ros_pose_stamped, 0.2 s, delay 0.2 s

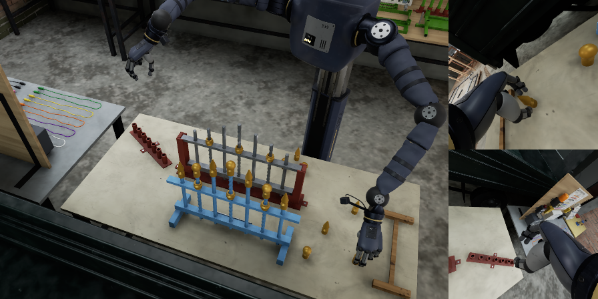R 661 -421 424, 0 0 -100, 90 -43 0, 40, tips 15 19 124, 24 74 125, 6 74 125, -10 41 66, -22 40 59. L 547 534 50, 5 2 -100, -88 -47 -6, 36, tips 15 -22 124, 24 -73 126, 6 -72 125, -9 -40 66, -21 -39 59. Base. Camera 1343 652 1252, -51 -48 -71, -68 73 -1
right_pose: {position: {x: 0.6613, y: -0.4208, z: 0.4236}, orientation: {x: 0.844, y: 0.536, z: 0.000, w: 0.001}}
right_gripper: {position: 0.0402}
right_thumb: {thumb_x: 0.0149, thumb_y: 0.0192, thumb_z: 0.1242}
right_index: {index_x: 0.0239, index_y: 0.0744, index_z: 0.1250}
right_middle: {middle_x: 0.0061, middle_y: 0.0744, middle_z: 0.1254}
right_ring: {ring_x: -0.0096, ring_y: 0.0406, ring_z: 0.0661}
right_little: {little_x: -0.0217, little_y: 0.0395, little_z: 0.0592}
left_pose: {position: {x: 0.5469, y: 0.5339, z: 0.0497}, orientation: {x: -0.856, y: 0.516, z: -0.016, w: 0.024}}
left_gripper: {position: 0.0356}
left_thumb: {thumb_x: 0.0152, thumb_y: -0.0217, thumb_z: 0.1239}
left_index: {index_x: 0.0238, index_y: -0.0725, index_z: 0.1258}
left_middle: {middle_x: 0.0062, middle_y: -0.0722, middle_z: 0.1249}
left_ring: {ring_x: -0.0095, ring_y: -0.0400, ring_z: 0.0659}
left_little: {little_x: -0.0211, little_y: -0.0395, little_z: 0.0594}
base: {forward: 0.0000, left: 0.0000, turn_left: 0.000}

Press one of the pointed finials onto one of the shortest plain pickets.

right_pose: {position: {x: 0.6607, y: -0.4211, z: 0.4238}, orientation: {x: 0.844, y: 0.536, z: 0.000, w: 0.001}}
right_gripper: {position: 0.0401}
right_thumb: {thumb_x: 0.0150, thumb_y: 0.0191, thumb_z: 0.1242}
right_index: {index_x: 0.0239, index_y: 0.0745, index_z: 0.1249}
right_middle: {middle_x: 0.0061, middle_y: 0.0748, middle_z: 0.1254}
right_ring: {ring_x: -0.0096, ring_y: 0.0406, ring_z: 0.0662}
right_little: {little_x: -0.0216, little_y: 0.0395, little_z: 0.0593}
left_pose: {position: {x: 0.5467, y: 0.5343, z: 0.0311}, orientation: {x: -0.856, y: 0.516, z: -0.016, w: 0.025}}
left_thumb: {thumb_x: 0.0153, thumb_y: -0.0215, thumb_z: 0.1239}
left_ring: {ring_x: -0.0095, ring_y: -0.0399, ring_z: 0.0658}
left_little: {little_x: -0.0209, little_y: -0.0395, little_z: 0.0594}
